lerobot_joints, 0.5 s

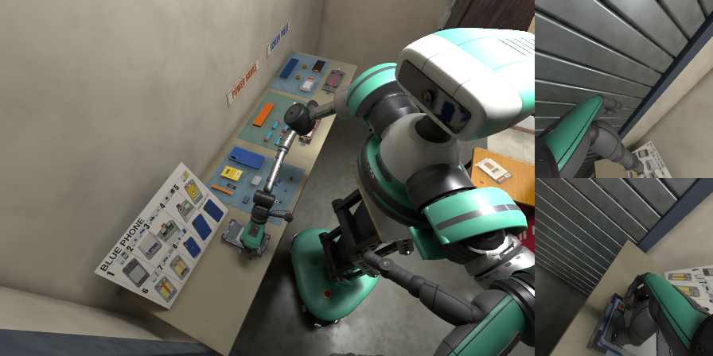R joints 44 31 -79 89 48 -35 5, 435 17 23, 4 7 -100, 56 82 8, 23, tips 17 20 107, 17 72 108, 6 44 70, -10 42 61, -22 40 56. L joints 83 111 -23 132 96 -68 109, 333 321 686, 73 -55 -40, -61 -79 -3, 96, tips 15 12 123, 21 -106 124, 4 -106 125, -13 -107 122, -28 -104 102. Torso joints 429. Base. Camera 431 342 1000, -8 -55 -83, -98 17 -2
{"right_j1.pos": 44.5, "right_j2.pos": 31.3, "right_j3.pos": -78.9, "right_j4.pos": 89.3, "right_j5.pos": 48.2, "right_j6.pos": -34.7, "right_j7.pos": 5.1, "right_grip.pos": 24, "right_thumb_x.pos": 16.8, "right_thumb_y.pos": 20.0, "right_thumb_z.pos": 106.8, "right_index_x.pos": 16.6, "right_index_y.pos": 71.9, "right_index_z.pos": 108.2, "right_middle_x.pos": 6.4, "right_middle_y.pos": 44.0, "right_middle_z.pos": 69.9, "right_ring_x.pos": -10.3, "right_ring_y.pos": 42.0, "right_ring_z.pos": 61.2, "right_little_x.pos": -21.5, "right_little_y.pos": 39.7, "right_little_z.pos": 55.6, "left_j1.pos": 82.5, "left_j2.pos": 110.8, "left_j3.pos": -23.4, "left_j4.pos": 132.2, "left_j5.pos": 95.7, "left_j6.pos": -68.1, "left_j7.pos": 109.4, "left_grip.pos": 100, "left_thumb_x.pos": 15.1, "left_thumb_y.pos": 12.0, "left_thumb_z.pos": 123.1, "left_index_x.pos": 21.1, "left_index_y.pos": -105.6, "left_index_z.pos": 124.2, "left_middle_x.pos": 4.0, "left_middle_y.pos": -106.2, "left_middle_z.pos": 125.3, "left_ring_x.pos": -12.6, "left_ring_y.pos": -106.9, "left_ring_z.pos": 121.5, "left_little_x.pos": -28.1, "left_little_y.pos": -104.4, "left_little_z.pos": 102.2, "t1.pos": 428.9, "forward.pos": 0.0, "left.pos": 0.0, "turn_left.pos": 0.0}

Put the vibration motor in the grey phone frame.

{"right_j1.pos": 44.2, "right_j2.pos": 31.3, "right_j3.pos": -78.7, "right_j4.pos": 89.4, "right_j5.pos": 47.1, "right_j6.pos": -35.0, "right_j7.pos": 6.0, "right_grip.pos": 45, "right_thumb_x.pos": 11.6, "right_thumb_y.pos": 4.6, "right_thumb_z.pos": 118.2, "right_index_x.pos": 15.0, "right_index_y.pos": 84.4, "right_index_z.pos": 116.1, "right_middle_x.pos": 6.4, "right_middle_y.pos": 43.8, "right_middle_z.pos": 73.5, "right_ring_x.pos": -10.3, "right_ring_y.pos": 42.0, "right_ring_z.pos": 64.0, "right_little_x.pos": -21.5, "right_little_y.pos": 39.4, "right_little_z.pos": 58.2, "left_j1.pos": 81.9, "left_j2.pos": 110.3, "left_j3.pos": -22.9, "left_j4.pos": 132.1, "left_j5.pos": 95.3, "left_j6.pos": -68.4, "left_j7.pos": 109.7, "left_grip.pos": 100, "left_thumb_x.pos": 15.0, "left_thumb_y.pos": 12.0, "left_thumb_z.pos": 123.1, "left_index_x.pos": 21.1, "left_index_y.pos": -105.6, "left_index_z.pos": 124.2, "left_middle_x.pos": 4.0, "left_middle_y.pos": -106.2, "left_middle_z.pos": 125.3, "left_ring_x.pos": -12.6, "left_ring_y.pos": -106.9, "left_ring_z.pos": 121.5, "left_little_x.pos": -28.1, "left_little_y.pos": -104.4, "left_little_z.pos": 102.2, "t1.pos": 428.7, "forward.pos": -0.1, "left.pos": 0.0, "turn_left.pos": 0.0}
